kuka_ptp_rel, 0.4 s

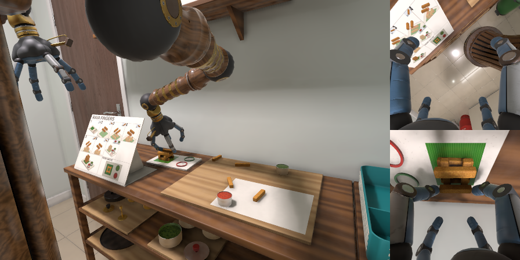R joints 9 85 -107 81 57 -73 51, 819 57 82, 47 -12 -87, 77 54 34, 98, tips 0 -60 179, 61 2 179, 0 58 179, -58 0 179. L joints 83 92 -55 148 120 -95 146, 367 281 404, 9 -16 -98, -25 -96 14, 195, tips 0 110 179, 110 0 179, 0 -110 179, -110 0 179. Torso joints 330. Camera -201 -402 411, 93 29 -23, 28 -96 -6

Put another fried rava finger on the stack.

R: PTP_REL {A1 0.83, A2 2.73, A3 0.44, A4 2.03, A5 2.33, A6 -1.19, A7 0.34}
R: GRIP(88.1)
R: SET_thumb({thumb_x 0.0, thumb_y 9.9, thumb_z 0.0})
R: SET_index({index_x -9.0, index_y -0.9, index_z 0.1})
R: SET_middle({middle_x 0.0, middle_y -8.1, middle_z 0.0})
R: SET_ring({ring_x 7.9, ring_y 0.0, ring_z 0.1})
L: PTP_REL {A1 -0.09, A2 0.31, A3 0.51, A4 -0.26, A5 0.54, A6 -0.10, A7 0.04}
SET_torso({t1 -3.6})
